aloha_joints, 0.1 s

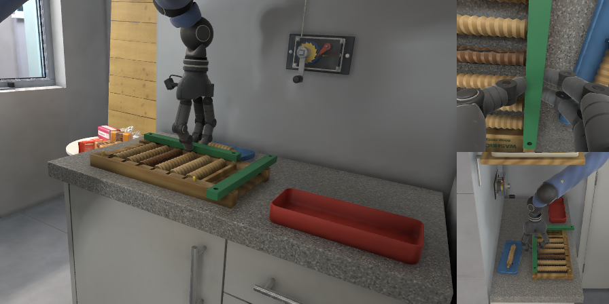R joints 131 -2 -108 95 -66 38 147, 639 231 53, 0 -1 -100, 74 67 0, 17, tips 0 -19 173, 15 21 178, -15 21 178. Torso joints 453. Base. Camera 428 -602 291, 33 90 -29, 94 -33 7
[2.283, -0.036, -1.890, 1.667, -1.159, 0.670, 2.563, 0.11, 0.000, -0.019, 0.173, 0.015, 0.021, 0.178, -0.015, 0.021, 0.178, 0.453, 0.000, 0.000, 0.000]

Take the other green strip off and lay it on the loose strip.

[2.280, -0.041, -1.895, 1.659, -1.162, 0.679, 2.556, 0.02, 0.000, 0.009, 0.160, 0.015, -0.006, 0.165, -0.015, -0.005, 0.165, 0.453, 0.000, 0.000, 0.000]
